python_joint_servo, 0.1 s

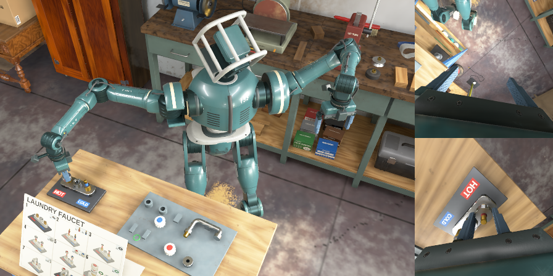R joints 86 120 -92 85 -88 84 36, 148 -694 76, 0 0 -100, -94 -33 0, 37. L joints 7 121 20 114 130 -99 31, 310 354 325, 0 0 -100, 0 100 0, 110. Torso joints 380. Base. Camera 1277 -284 1384, -68 12 -72, 17 98 -1
right.servo_j([1.496, 2.090, -1.612, 1.491, -1.528, 1.470, 0.635])
right.gripper.move(0.037)
left.servo_j([0.119, 2.116, 0.345, 1.983, 2.263, -1.730, 0.536])
left.gripper.move(0.110)
torso.move(0.380)
base.move(0.000, 0.000, 0.000)

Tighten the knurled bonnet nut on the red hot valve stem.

right.servo_j([1.424, 2.086, -1.548, 1.487, -1.492, 1.485, 1.097])
right.gripper.move(0.000)
left.servo_j([0.115, 2.140, 0.364, 1.948, 2.288, -1.751, 0.521])
torso.move(0.367)
